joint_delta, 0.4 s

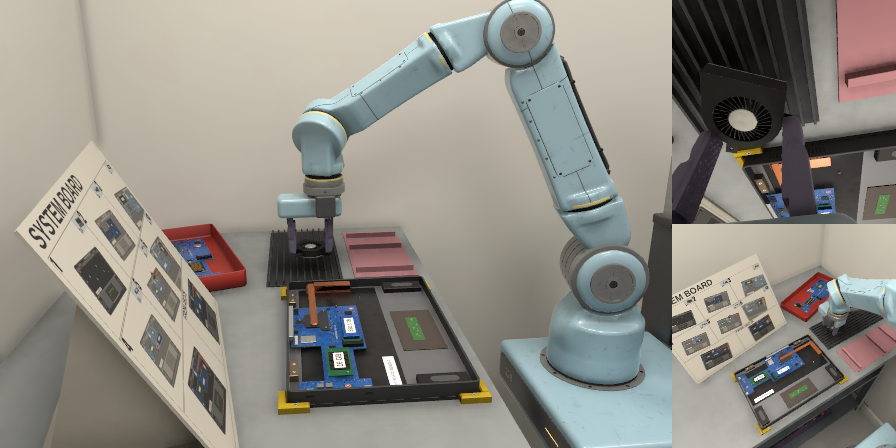R joints 13 18 2 105 -19 66 -118, 507 -94 918, 0 0 -100, -100 2 0, 49. Torso joints 372. Camera 575 886 1257, -8 -95 -29, -100 9 -2

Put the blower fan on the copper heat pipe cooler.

R489490511514498496491490
